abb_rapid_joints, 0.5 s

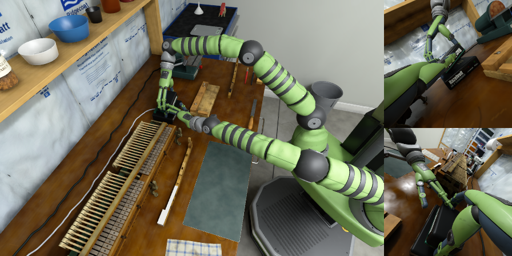R joints 38 33 -13 54 34 83 -98, 576 -674 988, 2 5 -100, 72 70 5, 112, tips 14 -13 146, 23 113 143, 6 114 144. L joints -42 84 29 43 -57 13 13, 585 -545 912, 23 -42 -88, -35 81 -47, 16, tips 83 -113 83, 26 -166 107, 8 -121 143. Torso joints 375. Camera 837 143 1720, -29 -60 -75, -89 45 -2
T_ROB_R: MoveAbsJ [37.7,33.4,-13.0,53.8,33.8,82.8,-98.0], vmax, fine, tool0;
T_ROB_R: g_MoveTo 112.0;
T_ROB_R: Set_thumb [13.8,-13.5,145.6];
T_ROB_R: Set_index [23.0,113.4,143.3];
T_ROB_R: Set_middle [6.5,113.6,144.0];
T_ROB_L: MoveAbsJ [-41.9,83.7,29.2,42.8,-56.9,12.8,12.7], vmax, fine, tool0;
T_ROB_L: g_MoveTo 15.9;
T_ROB_L: Set_thumb [82.5,-112.9,82.7];
T_ROB_L: Set_index [26.4,-166.5,106.8];
T_ROB_L: Set_middle [8.3,-121.3,143.1];
Set_torso [375.4];

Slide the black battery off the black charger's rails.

T_ROB_R: MoveAbsJ [39.7,33.2,-11.6,55.4,37.1,82.6,-100.0], vmax, fine, tool0;
T_ROB_R: g_MoveTo 97.0;
T_ROB_R: Set_thumb [16.5,28.2,149.1];
T_ROB_R: Set_index [22.0,84.8,146.3];
T_ROB_R: Set_middle [7.3,94.6,144.4];
T_ROB_L: MoveAbsJ [-42.1,83.4,28.7,43.6,-60.4,15.1,16.8], vmax, fine, tool0;
T_ROB_L: g_MoveTo 0.0;
T_ROB_L: Set_index [27.9,-152.4,122.0];
T_ROB_L: Set_middle [7.8,-109.4,147.5];
